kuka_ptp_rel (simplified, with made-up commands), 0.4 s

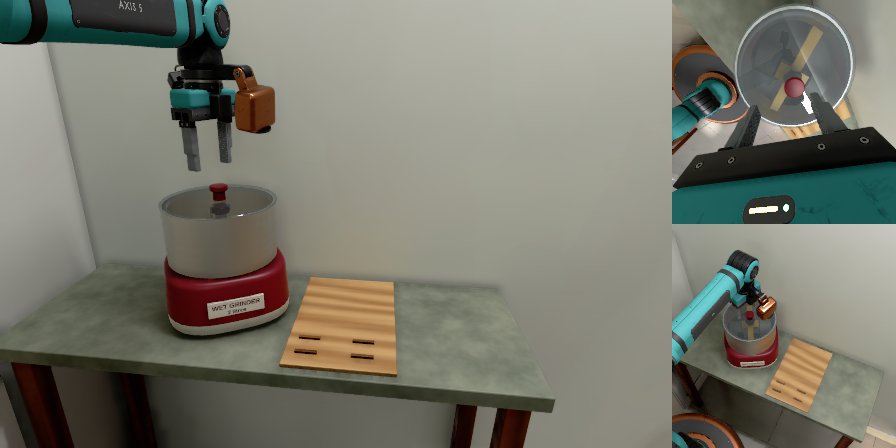R joints -2 -9 98 0 91 102, 561 22 307, 0 1 -100, 98 -17 0, 70. Camera -68 -393 460, 90 26 -35, 28 -96 1

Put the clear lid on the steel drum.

PTP_REL {A1 0.00, A2 -3.30, A3 1.11, A4 0.00, A5 2.25, A6 0.01}
